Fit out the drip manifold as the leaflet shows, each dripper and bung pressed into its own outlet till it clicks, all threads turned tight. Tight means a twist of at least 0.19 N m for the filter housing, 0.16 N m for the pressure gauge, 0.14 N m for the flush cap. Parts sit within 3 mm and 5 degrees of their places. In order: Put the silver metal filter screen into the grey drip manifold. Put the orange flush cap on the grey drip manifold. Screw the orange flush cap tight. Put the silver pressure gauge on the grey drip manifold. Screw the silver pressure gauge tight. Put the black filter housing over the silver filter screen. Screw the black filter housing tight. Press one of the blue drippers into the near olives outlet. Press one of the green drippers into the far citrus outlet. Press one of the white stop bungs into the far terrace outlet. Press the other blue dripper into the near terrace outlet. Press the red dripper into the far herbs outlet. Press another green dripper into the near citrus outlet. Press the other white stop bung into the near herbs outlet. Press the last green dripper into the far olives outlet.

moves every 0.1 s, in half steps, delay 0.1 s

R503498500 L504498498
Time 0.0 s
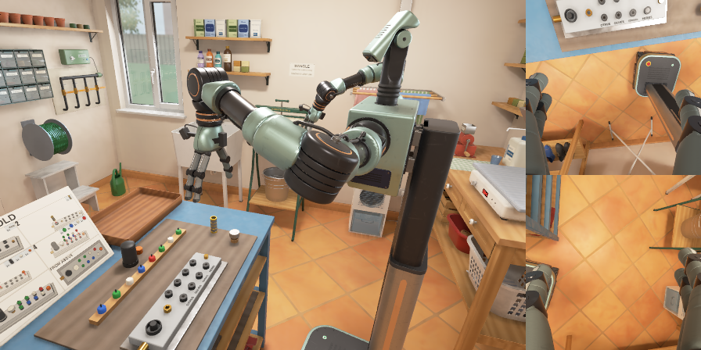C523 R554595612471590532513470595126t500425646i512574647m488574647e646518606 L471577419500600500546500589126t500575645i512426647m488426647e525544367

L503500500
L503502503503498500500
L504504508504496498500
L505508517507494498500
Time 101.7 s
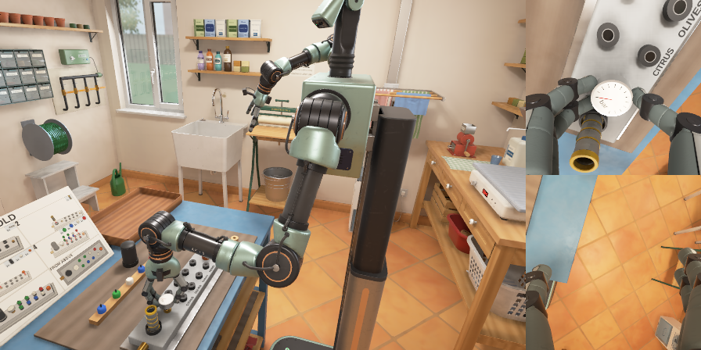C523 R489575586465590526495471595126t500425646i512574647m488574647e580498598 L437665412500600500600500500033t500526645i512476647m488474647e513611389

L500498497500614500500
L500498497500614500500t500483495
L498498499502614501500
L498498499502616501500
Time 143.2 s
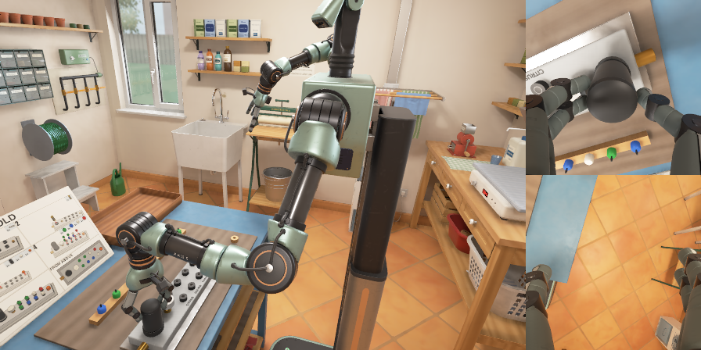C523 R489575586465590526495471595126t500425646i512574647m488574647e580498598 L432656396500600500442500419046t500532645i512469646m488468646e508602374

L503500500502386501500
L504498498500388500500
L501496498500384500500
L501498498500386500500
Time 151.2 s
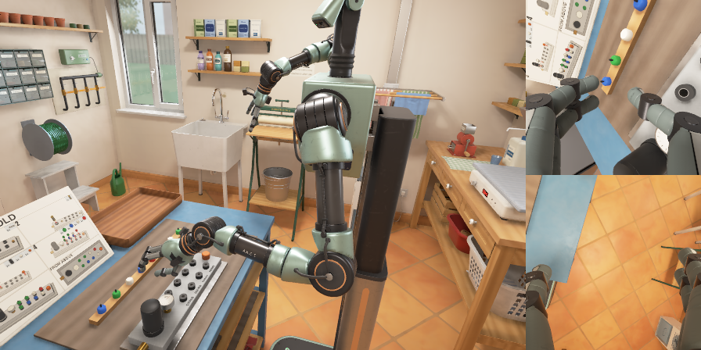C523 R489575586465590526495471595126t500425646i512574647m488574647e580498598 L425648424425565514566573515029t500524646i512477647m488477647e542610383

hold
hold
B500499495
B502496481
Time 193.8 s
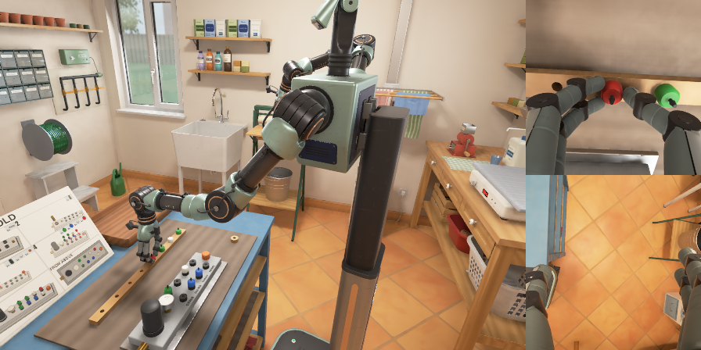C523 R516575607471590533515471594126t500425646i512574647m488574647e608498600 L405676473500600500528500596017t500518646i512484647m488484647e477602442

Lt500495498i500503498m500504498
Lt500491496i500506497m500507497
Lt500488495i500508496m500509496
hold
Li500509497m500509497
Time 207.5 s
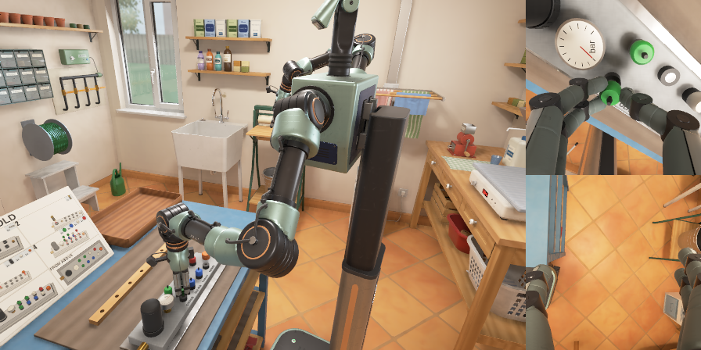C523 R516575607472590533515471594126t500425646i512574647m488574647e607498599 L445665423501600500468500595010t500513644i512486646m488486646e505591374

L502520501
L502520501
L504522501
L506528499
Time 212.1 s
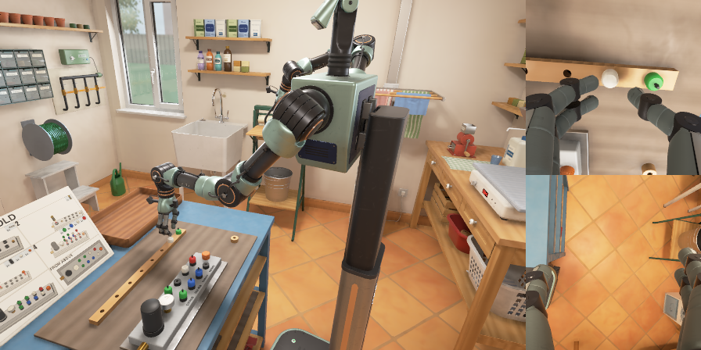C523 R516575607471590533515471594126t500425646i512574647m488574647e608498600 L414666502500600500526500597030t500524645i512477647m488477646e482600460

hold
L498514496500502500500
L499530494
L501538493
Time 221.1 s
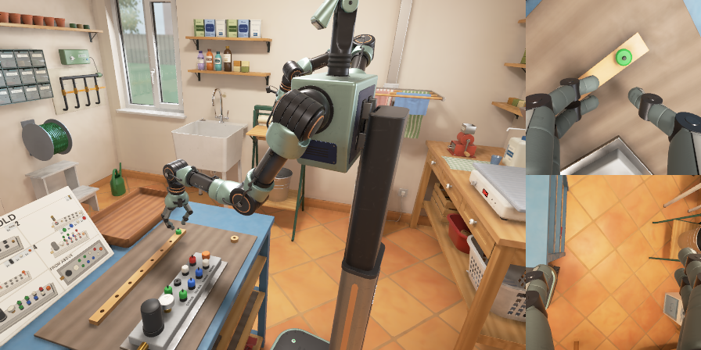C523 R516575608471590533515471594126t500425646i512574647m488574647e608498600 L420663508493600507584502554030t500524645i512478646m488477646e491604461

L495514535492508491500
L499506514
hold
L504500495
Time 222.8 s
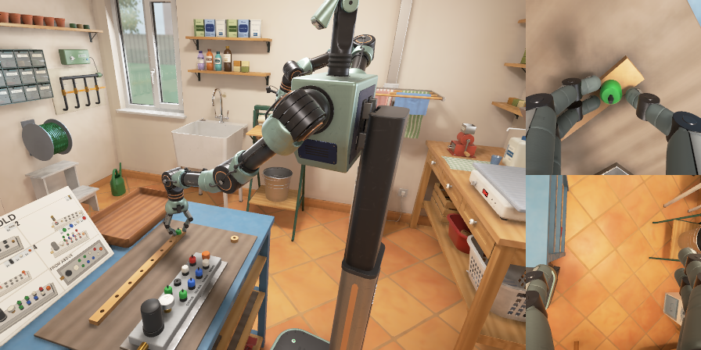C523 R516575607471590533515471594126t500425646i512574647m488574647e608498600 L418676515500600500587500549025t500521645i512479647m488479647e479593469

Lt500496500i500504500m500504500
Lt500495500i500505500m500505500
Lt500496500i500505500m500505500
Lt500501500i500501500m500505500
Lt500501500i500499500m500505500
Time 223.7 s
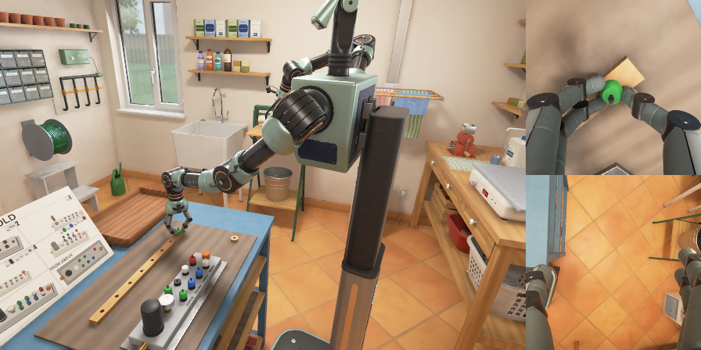C523 R516575607471590533515471594126t500425646i512574647m488574647e608498600 L418676515500600500587500549015t500516645i512484647m488485646e479593469

Lt500493498i500506498m500505498
Li500507497
Li500507498
Lt500493497
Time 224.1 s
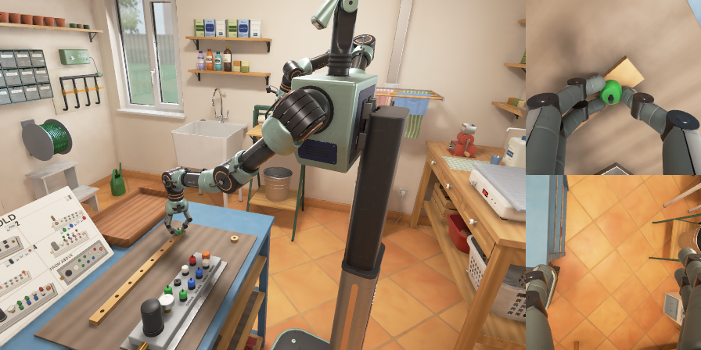C523 R516575607471590533515471594126t500425646i512574647m488574647e608498600 L418676515500600500587500549014t500516645i512484647m488485646e479593469

L501482496
L502464491502500501500
L506464477503500505500
L513474459507500511500
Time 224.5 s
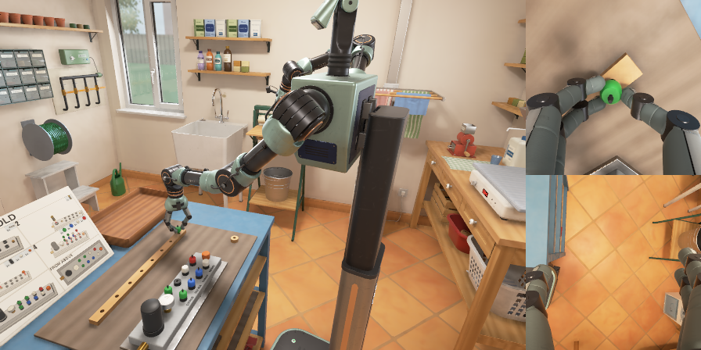C523 R516575607472590533515471594126t500425646i512574647m488574647e608498600 L418671515499600501587500549014t500516645i512484647m488485646e481595468

L516482443510500513500t500492497i500508497m500506498
L519484433512498517500t500491497i500509497
L521482424514498521500t500490496m500507498
L524480411515500523500
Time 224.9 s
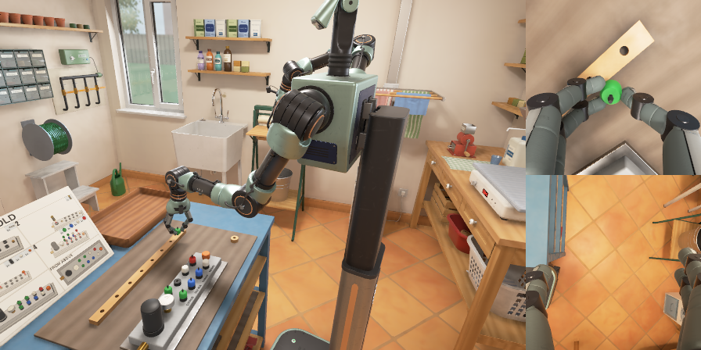C523 R516575607471590532515471594126t500425646i512574647m488574647e608498600 L422668503488599509587506550014t500515645i512484647m488485646e495607458

L527478401515500523500
L530478388512500520500i500510497
L530478385507500513500
L528480383502500501500
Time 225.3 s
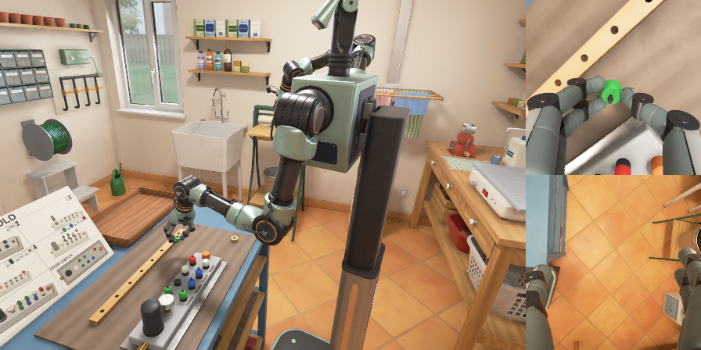C523 R516575607471590532515471594126t500425646i512574647m488574647e608498600 L427663482473595518585515550014t500515645i512484647m488485646e511616436

L528480383495500491500
L525482387488500480500
L524486388482500472500
L522490397480500471500
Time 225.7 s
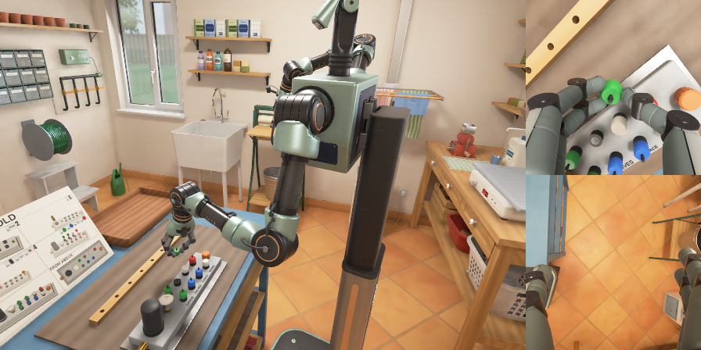C523 R516575607471590533515471594126t500425646i512574647m488574647e607498600 L433659458481597513586510550014t500515645i512484647m488486646e511614409

L520492413483500473500
L517496431488500480500t500493497i500508497m500505498
L515500447491500485500t500494498i500507498m500504499
L510502469
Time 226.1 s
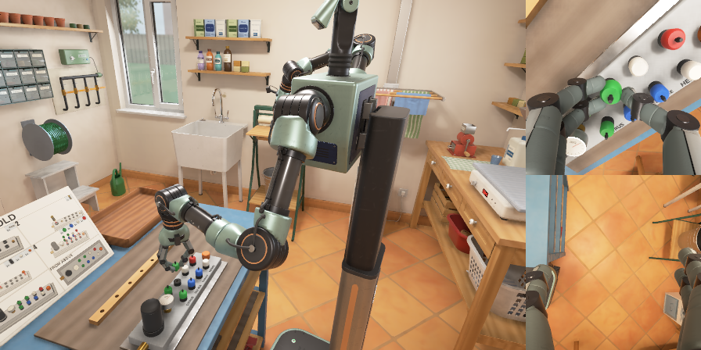C523 R516575607472590533515471594126t500425646i512574647m488574647e607498600 L437658440498600502587501549014t500516645i512484647m488486646e503606394

Lt500493498
Li500507497
hold
L501498498
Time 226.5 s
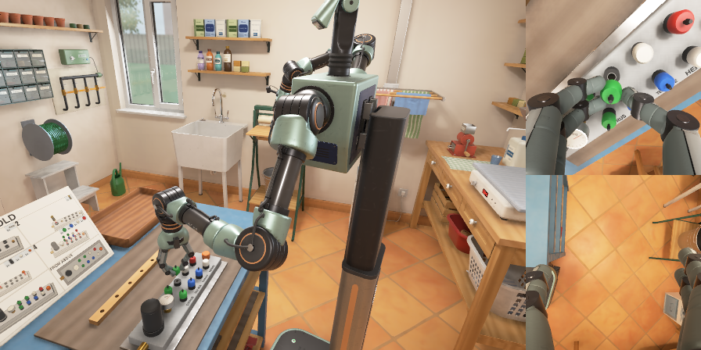C523 R516575607471590533515471594126t500425646i512574647m488574647e607498599 L438659438500600501587500549014t500516645i512484647m488485646e502604391

hold
L501500498t500488495i500510496m500508497
L501510498499502502500t500478489i500518492m500516493
L503518500499502504500t500469482i500526488m500523489
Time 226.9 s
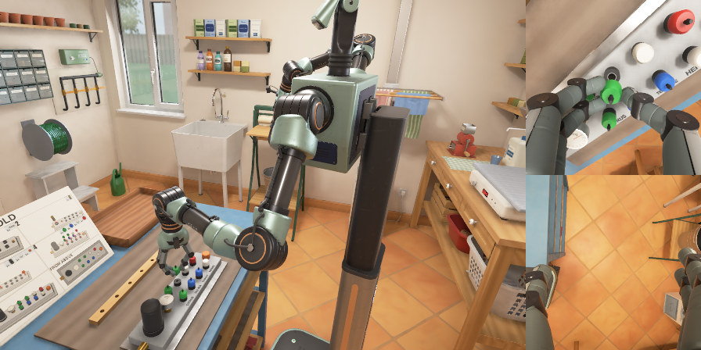C523 R516575607472590533515471594126t500425646i512574647m488574647e607498600 L438659438500600501587500549013t500515645i512484646m488486646e502604391

L503524500
L503524500t500471483i500527487
L501522498
L501520498
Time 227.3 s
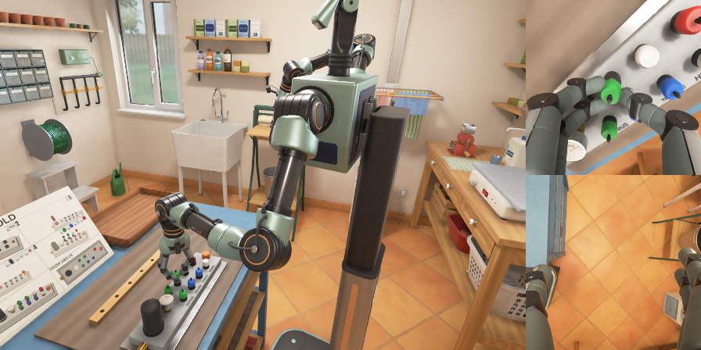C523 R516575607471590533515471594126t500425646i512574647m488574647e607498599 L438664438498600500588501548011t500514644i512484646m488488645e505606393

L503520500
L506520499
L506520499
L506522499t500469481i500529485m500523489
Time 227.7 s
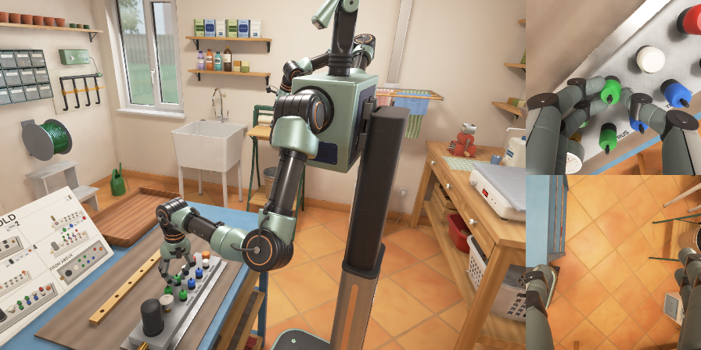C523 R516575607471590533515471594126t500425646i512574647m488574647e607498599 L438668438498600500588502548011t500514644i512484646m488488645e506607395

L506528499t500466477i500533482m500526486
L505532497t500462473i500534482m500530483
L505532497t500462473
L504528498t500465476i500532484m500528486
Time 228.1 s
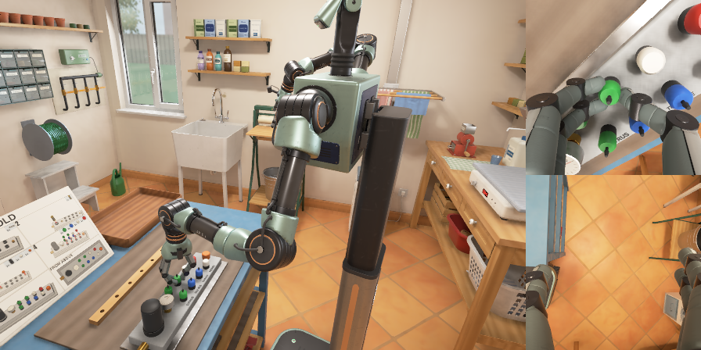C523 R517575607471590533515471594126t500425646i512574647m488574647e607498600 L438669438496600500588504548010t500513643i512484646m488487645e507607396

L503518497t500469480i500529486m500525488
L503508497t500471483i500527488m500523490
L500498497t500473484i500526489m500522490
L500490497t500474486i500525490m500521491
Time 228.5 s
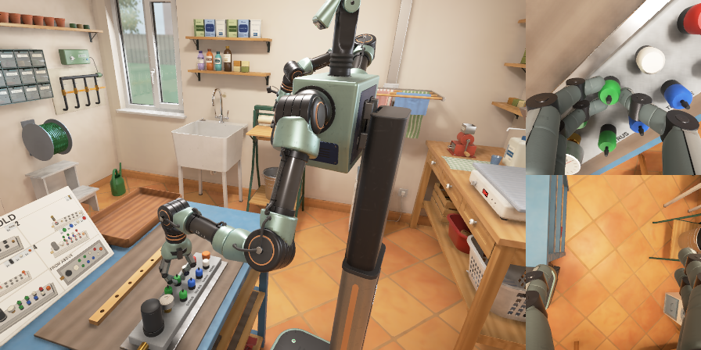C523 R516575607471590533515471594126t500425646i512574647m488574647e607498599 L438668438497600500588503548010t500513643i512484646m488487645e507607395

Lt500474486i500524490m500519491
Lt500475487i500522491m500518492
Lt500477488i500520492m500516493
Lt500479489i500518493m500514494
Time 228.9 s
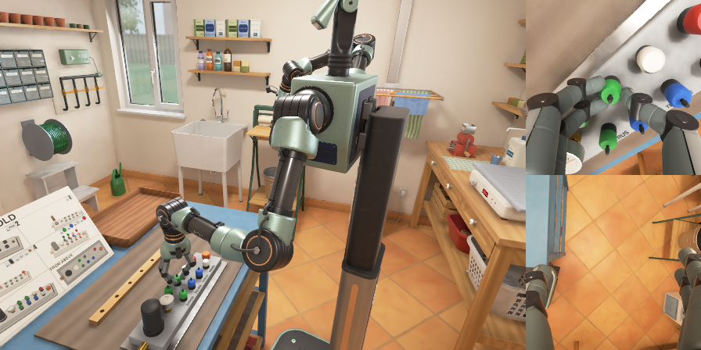C523 R516575607472590533515471594126t500425646i512574647m488574647e607498599 L438668438498600500588502548011t500514644i512484646m488488645e506607395

Lt500486494i500512496m500509497
Lt500497499i500503499m500502499
L501496498t500501500i500499500m500499500
L503496500t500502500i500498500m500498500
L500488500502498501500t500499499i500500499m500500499
L499468502502498507500t500500499i500500499m500499499
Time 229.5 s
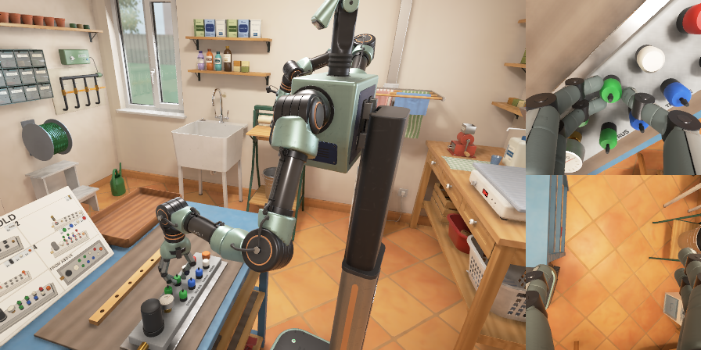C523 R516575607472590533515471594126t500425646i512574647m488574647e607498600 L438667438498600500587502548017t500517645i512481647m488485646e506607395

L497450500505496519500t500507500i500493500m500492500
L496444499509492536500t500518501i500484501m500482501
L493444499514490550500t500525501i500477500m500475501
L492444501517488555500t500521501i500481500m500479501
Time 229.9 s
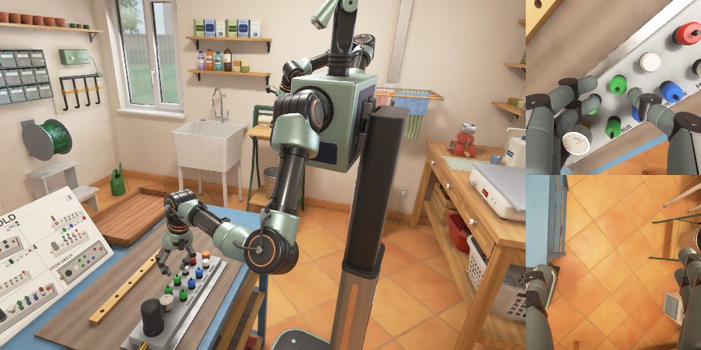C523 R516575607472590533515471594126t500425646i512574647m488574647e607498600 L436657438479598505584515553037t500527645i512473647m488475646e508602386

L492444501520488555500t500512500
L489442504523486555500
L485436506525486551500
L479428506523486542500
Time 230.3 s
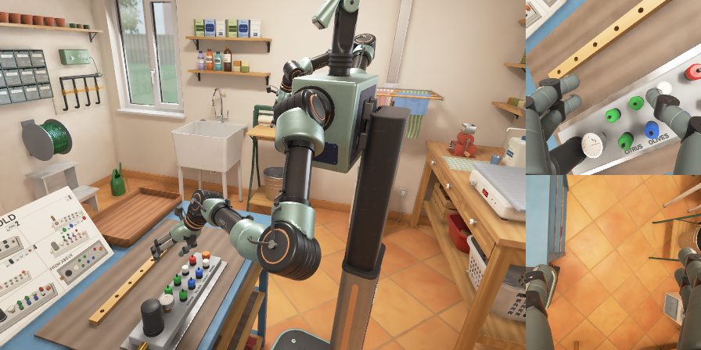C523 R516575607471590533515471594126t500425646i512574647m488574647e607498599 L433645439442580514567537564068t500543646i512458647m488458647e515590370

L475424508520488532500t500501500
L474442507516490518500
L478462505511494509500
L489482501505496504500
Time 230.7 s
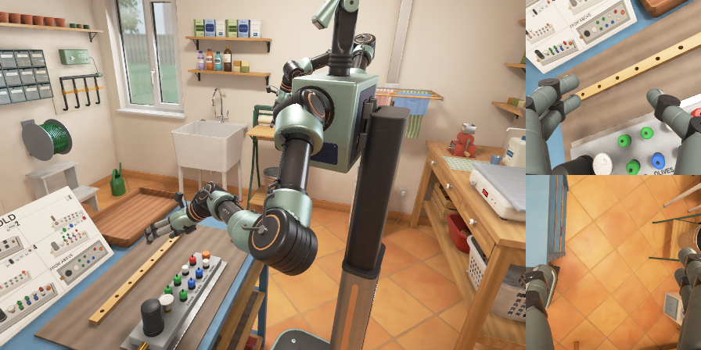C523 R516575607472590533515471594126t500425646i512574647m488574647e607498599 L427631441427565519554540574069t500544646i512457647m488458647e511579363

hold
hold
hold
hold
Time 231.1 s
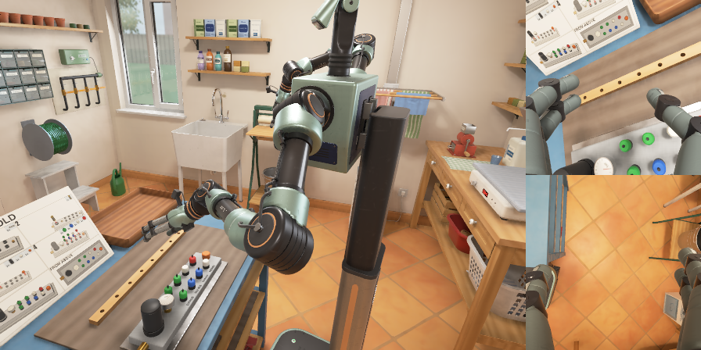C523 R516575607472590533515471594126t500425646i512574647m488574647e607498599 L426630441426564519553540575069t500544646i512457647m488458647e509578363

hold
hold
hold
hold
hold
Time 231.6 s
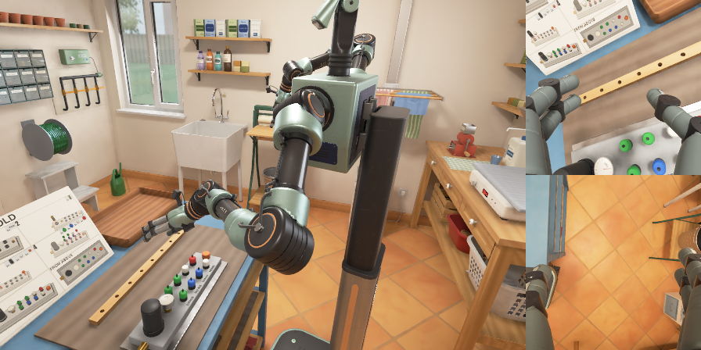C523 R516575607472590533515471594126t500425646i512574647m488574647e607498599 L426630441426564519553540575070t500544646i512457647m488458647e509578363

hold
hold
hold
hold
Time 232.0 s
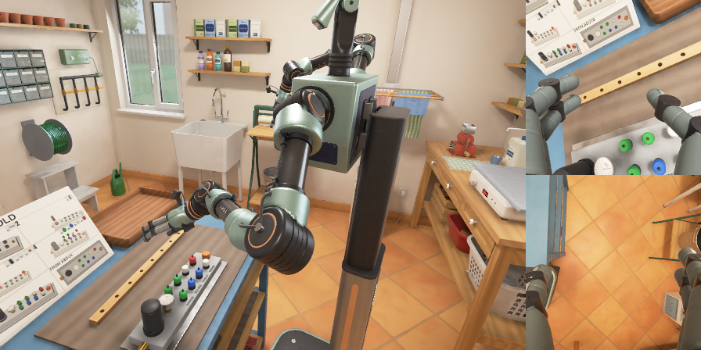C523 R516575607472590533515471594126t500425646i512574647m488574647e607498599 L426630441426564519553540575070t500544646i512457647m488458647e509578363

hold
hold
hold
hold
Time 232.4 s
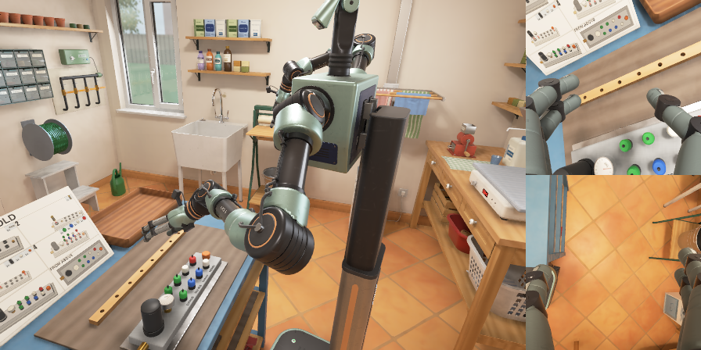C523 R516575607472590533515471594126t500425646i512574647m488574647e607498599 L426630441426564519553540575070t500544646i512457647m488458647e509578363

done
